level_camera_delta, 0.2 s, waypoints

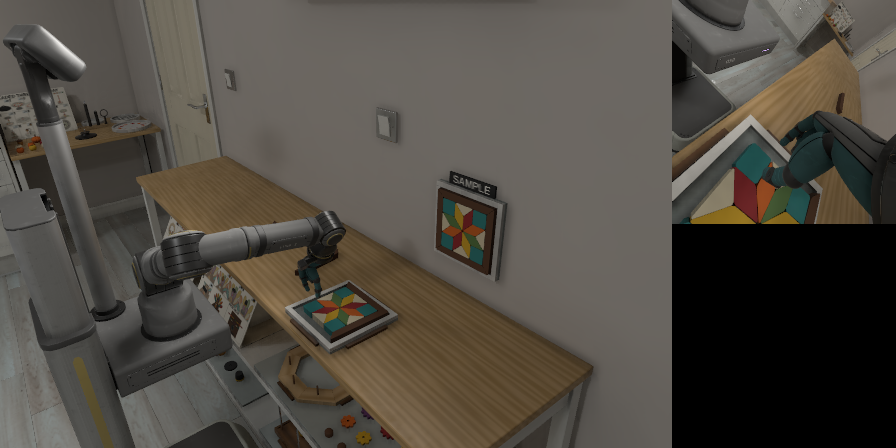R -96 701 1053, 10 99 -12, -57 15 81, 24, tips 13 14 104, 13 65 105, 6 37 63. Base. Camera 764, -2 44 90, 100 5 0

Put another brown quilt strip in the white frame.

R502498548504497503499t500500500i500500500m500500500 B500500500
